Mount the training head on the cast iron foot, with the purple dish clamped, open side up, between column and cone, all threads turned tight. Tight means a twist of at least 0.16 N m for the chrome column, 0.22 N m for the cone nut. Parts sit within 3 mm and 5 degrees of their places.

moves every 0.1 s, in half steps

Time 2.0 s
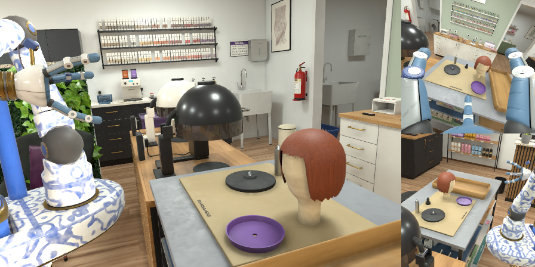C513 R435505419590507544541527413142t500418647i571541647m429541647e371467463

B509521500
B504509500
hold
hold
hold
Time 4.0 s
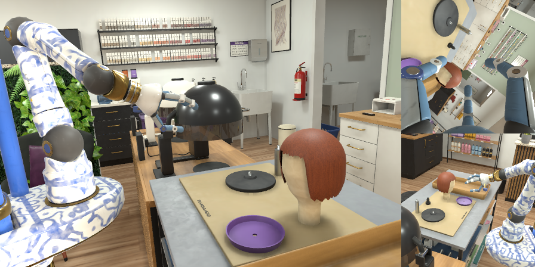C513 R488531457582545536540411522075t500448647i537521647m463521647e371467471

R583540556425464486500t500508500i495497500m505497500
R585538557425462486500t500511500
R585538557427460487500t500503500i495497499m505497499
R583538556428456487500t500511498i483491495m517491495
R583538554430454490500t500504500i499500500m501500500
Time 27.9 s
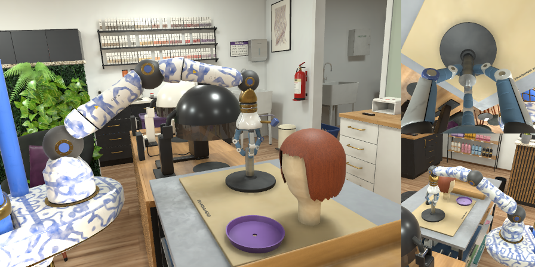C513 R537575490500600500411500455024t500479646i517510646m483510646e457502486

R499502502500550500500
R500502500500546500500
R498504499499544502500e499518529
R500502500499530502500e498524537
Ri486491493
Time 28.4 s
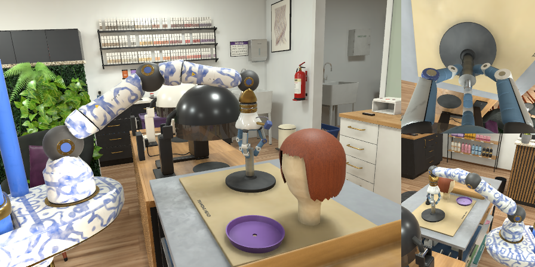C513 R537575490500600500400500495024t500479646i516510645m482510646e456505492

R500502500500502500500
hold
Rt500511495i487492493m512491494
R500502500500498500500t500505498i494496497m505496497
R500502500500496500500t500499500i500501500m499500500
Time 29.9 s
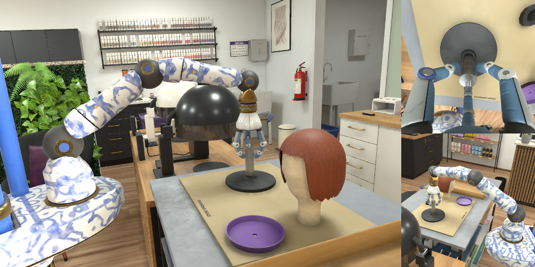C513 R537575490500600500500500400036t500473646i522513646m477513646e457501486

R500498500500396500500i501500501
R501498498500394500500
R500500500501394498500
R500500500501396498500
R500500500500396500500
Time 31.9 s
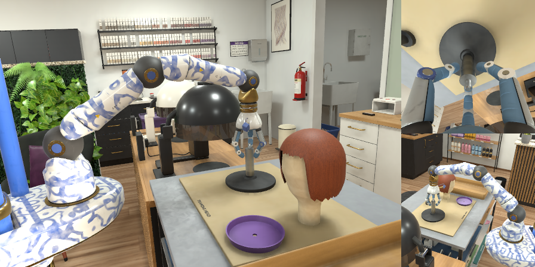C513 R537575491500600500423500564038t500473646i523513647m477514647e461500467

R500500500501396498500
R499500497499396497500
R498500499501414498500
R500498500500438500500
R500500500500452500500
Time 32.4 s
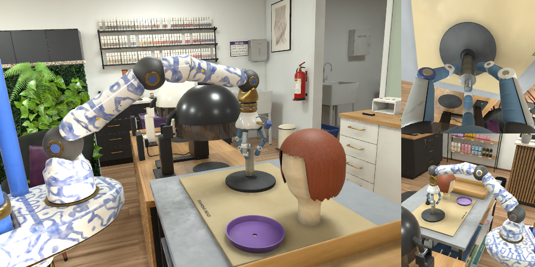C513 R537575490500600500401500490038t500473646i523513647m477514647e462501463

R500500500500454500500
R498500499500460500500e510514470
R500498500501478498500
hold
R499498502500498500500
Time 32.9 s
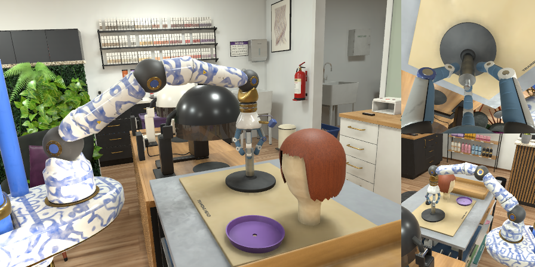C513 R537575491500600500406500467038t500473646i523513647m477514647e463502459

R500500500
hold
hold
Ri499499500m501499500
Rt500504501i495497500m505497500
hold
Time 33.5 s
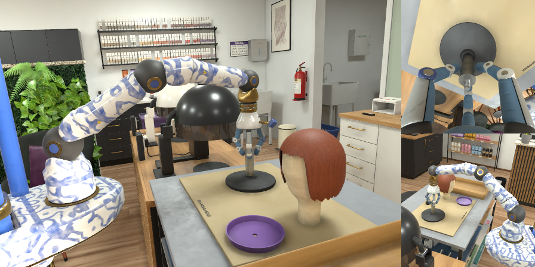C513 R537575490500600500406500467033t500475647i521512647m479512647e463503459

Rt500505500i495497499m505497499
Rt500506500i494497500m505497500
Rt500501500m501499500
Rt500503498i496498498m504497498
Rt500509496i490494494m510494494
R500500500500502500500t500511495i489493493m513493493
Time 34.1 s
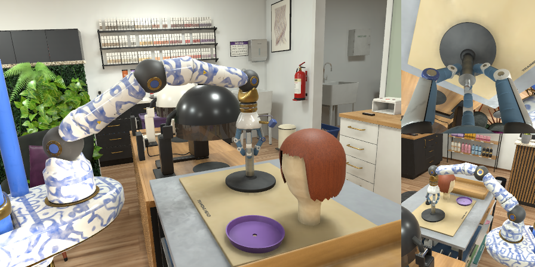C513 R537575490500600500406500467025t500478647i517510647m482510647e463503459

R500500500500530500500m512493494
R500498500500572500500e499498504
R500498500499598502500
R500500500499608502500i488494494m511492494
R500500500499610502500t500511496i486493493m513491493
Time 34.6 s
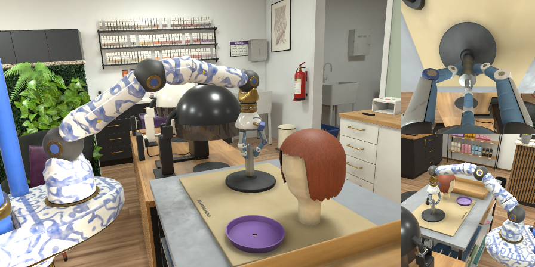C513 R537575491500600500405500533025t500479646i517509646m483511646e462502461

R500498500500608500500t500512495i485492492m515489492
R500498500500606500500i484491491
R500500500499606502500t500512495
R501500498499608502500
R501500498499610502500
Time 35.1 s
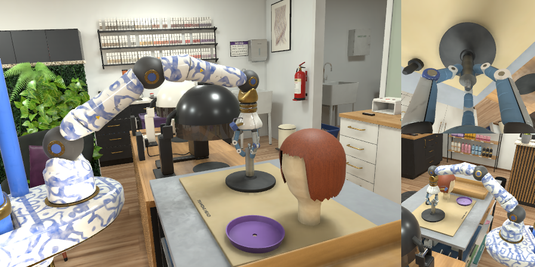C513 R537575491500600500479500598024t500480646i517510646m483511646e461500466

R501500498499606502500
R501500498500606500500
R499500497500608500500
R499500497501608503500
R499500497501608503500
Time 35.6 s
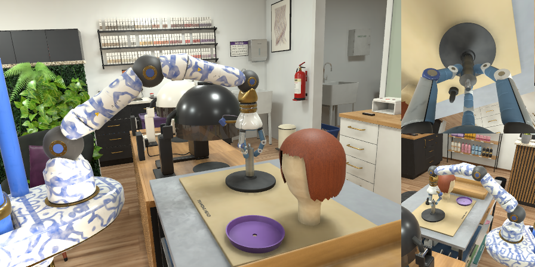C513 R537575491500600500573500568024t500480646i517510646m483511646e460499471

R498500499499608502500
R498500499499608502500
R499500497499608502500
R499500497499608502500
R498500499499608502500i483491491m514488492
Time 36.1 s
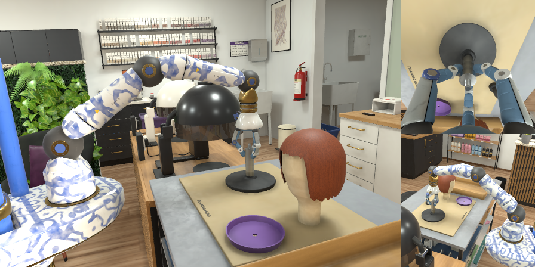C513 R538575491500600500596500474024t500480646i517509646m483511646e459499476

R498500499500608500500
R498500499500606500500
R498500499499608502500
R498502499499608502500
R498502499500608500500
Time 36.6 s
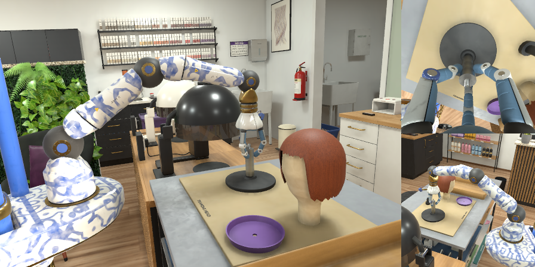C513 R538575490500600500526500404024t500479646i517509646m483511646e458500481

R498502499500606500500
R497502501499606502500
R497502501499608502500
R500502500499608502500
R500502500500608500500
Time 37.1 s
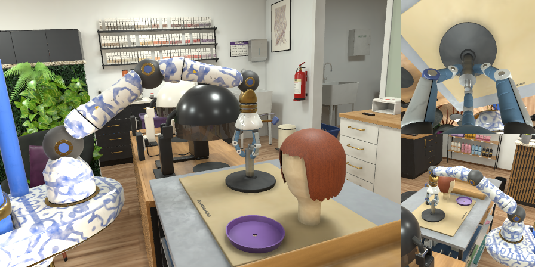C513 R537575490500600500431500427024t500479646i517509646m483511646e457502486

R500502500500592500500
R499502502499564502500
R499502502499550502500
R500502500500546500500i483492491m513488492
R498504499500542500500e500512525
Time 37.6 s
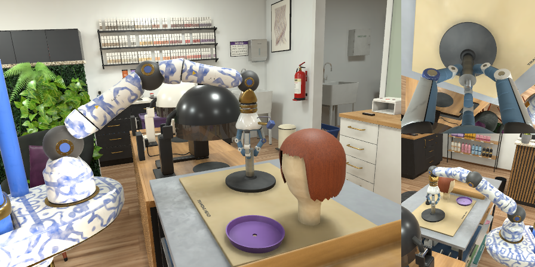C513 R537575490500600500401500483024t500479646i517510646m483511646e457503488

R500502500500528500500e498518531
hold
hold
hold
Rt500508497i490495496m509493496
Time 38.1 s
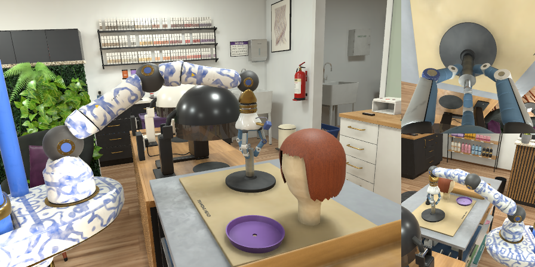C513 R537575490500600500400500496024t500479646i516510646m482510646e456505492

R499502502500494500500t500501499i498499499m502499499
R499502502500480500500t500499500i501500500m499500500
R500502500500462500500t500499500i501501500m499501500
R502502501500434500500t500498500i501501500m498501500
R500500500500406500500t500498500i502501500m498502500
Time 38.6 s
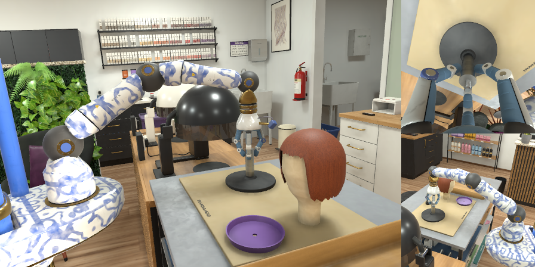C513 R537576491500600500409500458030t500476647i518512647m480511646e456504491

R500498500500394500500t500496500i504501500m497502500
R500498500501394498500t500498500i503501499
R500500500501392498500i503501500
R498500499501394498500t500499500i502501500m499501500
R500500500501394498500
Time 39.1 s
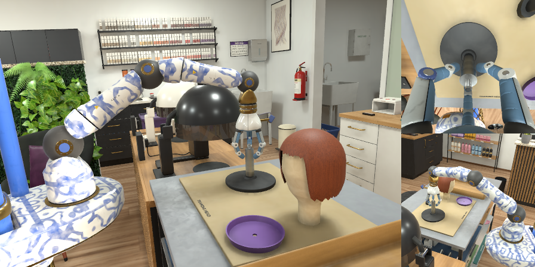C513 R537576490500600500488500401036t500473647i522513646m477513647e457502487

R501498498500394500500i501500500
R500498500500394500500
R500498500501396498500i501500500
R500498500501396498500
R500500500500394500500
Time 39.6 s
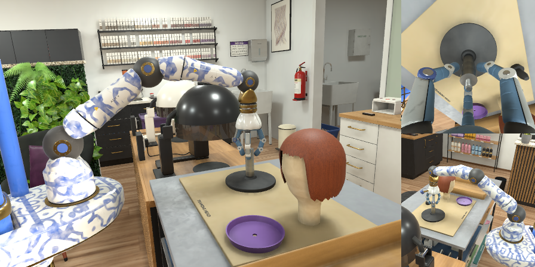C513 R537575491500600500578500438038t500473647i523513646m477513647e457500482

R501500498500394500500
R500500500501394498500
R500500500501394498500
R500498500500394500500
R500498500500394500500
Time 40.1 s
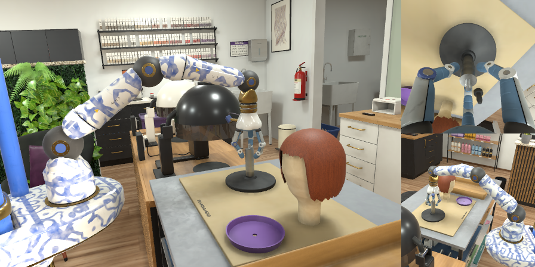C513 R537575490500600500594500534038t500473647i523513646m477513647e458499477

R498500499501392498500
R498500499501394498500
R500500500500394500500
R500500500500394500500
R500500500501392498500
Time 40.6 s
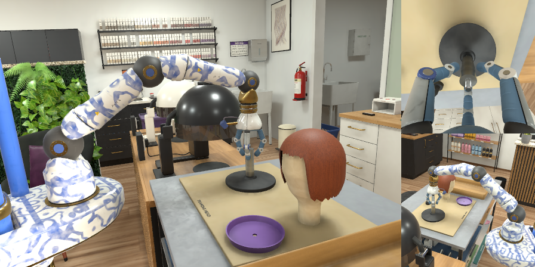C513 R537576491500600500521500598038t500473647i523513646m477513647e460499472

R500498500501392498500
R500498500501394498500
R500500500501396498500
R501500498499394497500
R500500500499392497500
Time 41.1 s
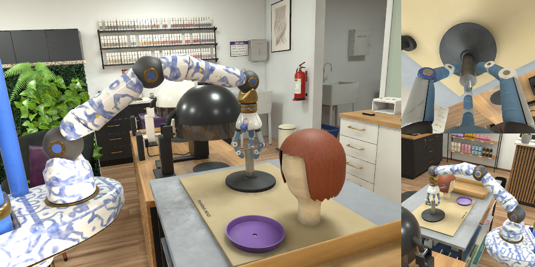C513 R537576490500600500427500569038t500473647i523513646m477513647e461500467

R500498500500394500500
R498498499500394500500
R500500500501402498500
R500500500501438498500
hold
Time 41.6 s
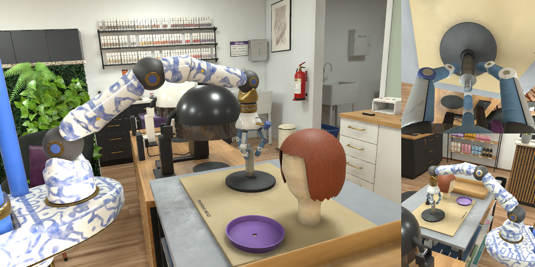C513 R537576491500600500400500497038t500473647i523513646m477513647e462501463

hold
hold
Rt500505500i496498500m504498500
hold
Rt500505500i496498500m504498500
Rt500505500i496498500m504497500
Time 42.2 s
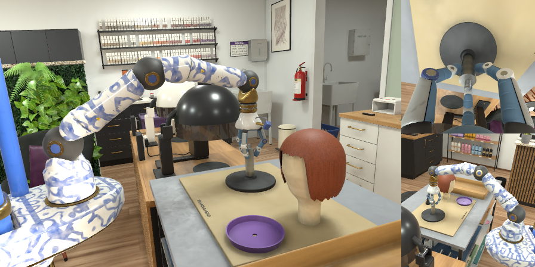C513 R537575491500600500400500498028t500478647i519511646m481511647e462501463

Rt500501500i496498500m504497500
Ri496498500m500499500
Rt500505498i496498498m505497498
Rt500512496i490494495m512493494
Rt500513494i488493493m515492492
Rt500512495
R498500499499524502500i488492494
R498500499499568502500
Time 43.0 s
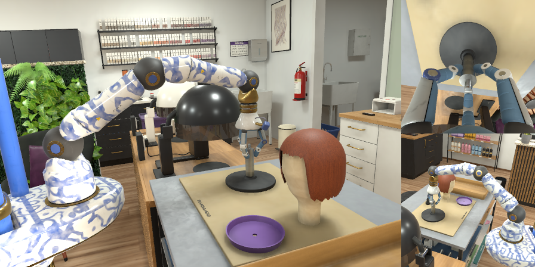C513 R537576491500600500401500512024t500480647i517510646m483511646e462501464

R498500499499598502500t500512495i487492493m513491493
R498500499499608502500t500514494i485491492m515489492
R500500500499610502500t500515493i483491491m517488490
R500500500500608500500t500516493i482490490m518488490
R498500499500608500500
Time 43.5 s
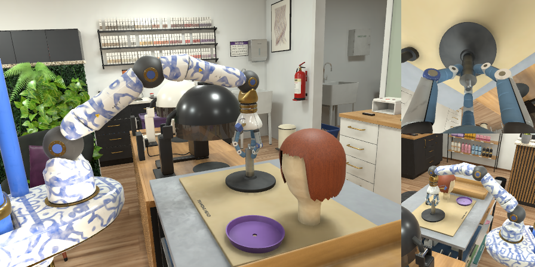C513 R537576491500600500459500591024t500480646i517510646m483511646e460500468

R498500499499610502500
R500500500499610502500
R500500500499608502500
R500500500501608503500
R500500500502608501500
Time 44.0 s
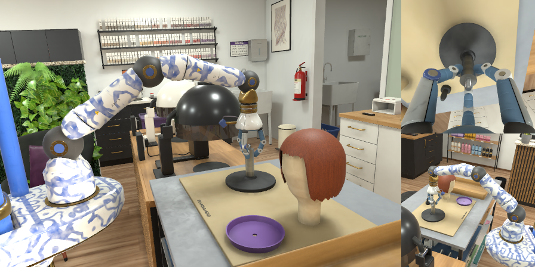C513 R537576490500600500558500581024t500480646i517510646m483511646e459499473

R498500499500608500500
R498500499499608502500
R500500500499610502500
R500500500499608502500m518486489
R500500500499608502500
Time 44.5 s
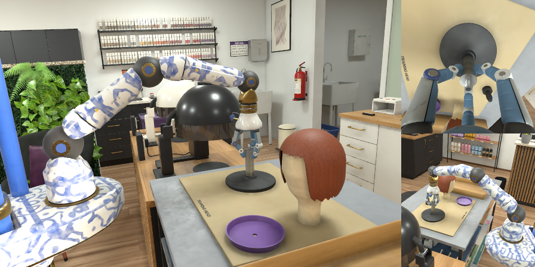C513 R537576491500600500600500492024t500480646i517510646m483511646e458500478

R500500500500608500500
R498502499500610500500
R498502499500608500500
R500502500499610502500
R498502499499610502500
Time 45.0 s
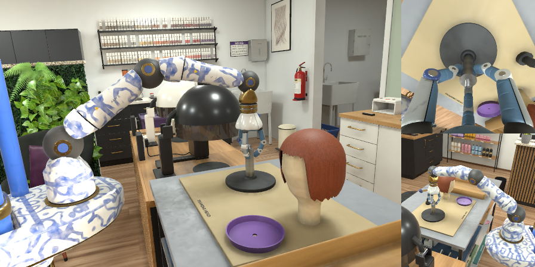C513 R537576491500600500543500410024t500480646i517510646m483511646e458501483

R498502499500608500500
R498502499500608500500
R498502499499608502500
R500502500499608502500t500515493m516487490
R500502500500608500500
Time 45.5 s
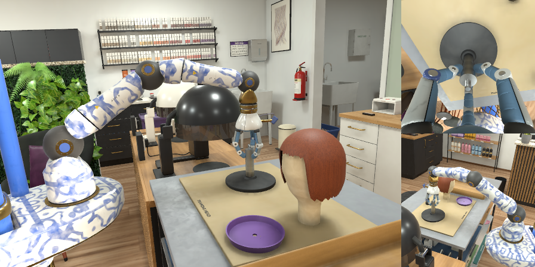C513 R537576491500600500445500417024t500480647i518509646m484511646e457503487

R498502499500610500500
R501502498499602502500i480493490m514484490
R501502498499588502500i478496490m511482491e500514519
R501502498499572502500i476499490m510480491
R498502499499558502500i476501490m509478491
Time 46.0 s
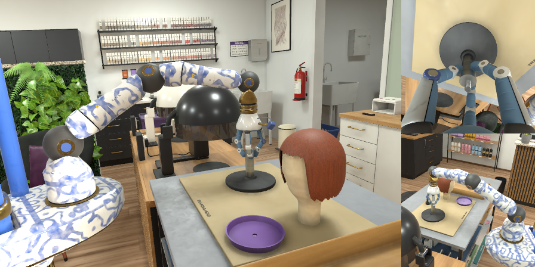C513 R537576490500600500401500484024t500480647i519502645m488516645e457505492

R498500499500538500500i477504491m508475490
R499500502500518500500i478506492m507473490
hold
Rt501516492i479509493
hold
Rt500509497i489504497m507490496
Rt500500501i500499500m501500500
Rt500499500i501500500m499500500
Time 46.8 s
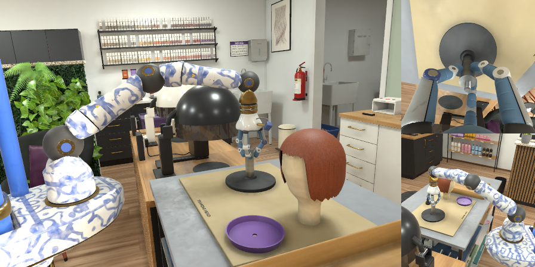C513 R537576490500600500400500496025t500479647i519502645m489518645e457505492

Rt500498500i501500500m497499500
Rt500498499i500502499m497499500
Rt500498499i501502499m497500500
Rt500494499i504507500m492500500
Rt500495500i505508501m492498501
